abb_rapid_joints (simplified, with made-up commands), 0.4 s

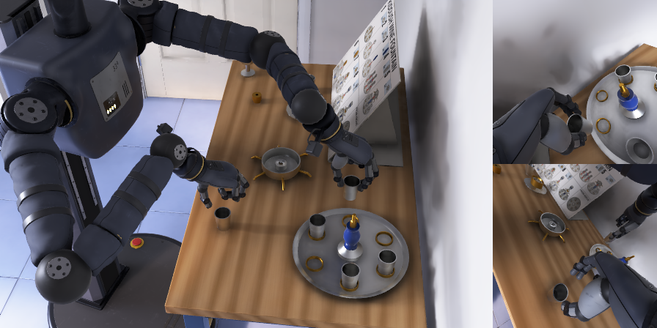R joints 62 47 -70 134 53 -72 39, 408 -71 97, 0 1 -100, 71 71 1, 49, tips 15 15 125, 24 78 125, 6 79 126, -10 40 66, -21 39 60. L joints 76 15 -72 76 39 -87 68, 673 54 119, -1 0 -100, -97 -23 1, 29, tips 15 -23 124, 24 -66 125, 6 -69 125, -10 -42 56, -22 -42 51. Torso joints 655. Base. Camera 854 -927 1086, -30 67 -68, 93 37 -4
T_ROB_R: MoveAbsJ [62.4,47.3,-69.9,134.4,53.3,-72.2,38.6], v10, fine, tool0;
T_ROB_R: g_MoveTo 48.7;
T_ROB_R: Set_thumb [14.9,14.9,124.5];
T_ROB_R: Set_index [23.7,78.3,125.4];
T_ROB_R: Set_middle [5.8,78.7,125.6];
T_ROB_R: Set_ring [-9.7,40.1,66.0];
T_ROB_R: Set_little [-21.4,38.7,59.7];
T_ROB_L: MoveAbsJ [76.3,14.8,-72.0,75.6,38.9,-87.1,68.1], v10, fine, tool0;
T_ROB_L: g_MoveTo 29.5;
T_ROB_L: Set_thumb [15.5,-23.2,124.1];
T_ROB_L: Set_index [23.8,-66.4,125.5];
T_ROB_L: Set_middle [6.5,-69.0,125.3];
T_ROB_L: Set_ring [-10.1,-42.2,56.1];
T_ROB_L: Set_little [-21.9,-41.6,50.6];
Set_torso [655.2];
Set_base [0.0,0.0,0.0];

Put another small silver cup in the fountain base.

T_ROB_R: MoveAbsJ [59.0,47.6,-72.0,133.5,48.7,-69.8,37.8], v80, fine, tool0;
T_ROB_R: g_MoveTo 49.0;
T_ROB_R: Set_thumb [15.1,14.3,124.5];
T_ROB_R: Set_index [23.6,78.5,125.4];
T_ROB_R: Set_middle [5.7,78.4,125.5];
T_ROB_R: Set_ring [-9.8,40.0,66.1];
T_ROB_R: Set_little [-21.2,38.8,59.8];
T_ROB_L: MoveAbsJ [73.0,11.7,-75.1,69.7,36.3,-79.6,68.2], v150, fine, tool0;
T_ROB_L: g_MoveTo 15.0;
T_ROB_L: Set_thumb [16.0,-37.0,120.8];
T_ROB_L: Set_index [22.6,-58.9,123.5];
T_ROB_L: Set_middle [5.5,-62.4,122.9];
T_ROB_L: Set_ring [-10.5,-41.7,56.7];
T_ROB_L: Set_little [-21.5,-41.6,50.5];
Set_base [-0.1,0.0,0.0];
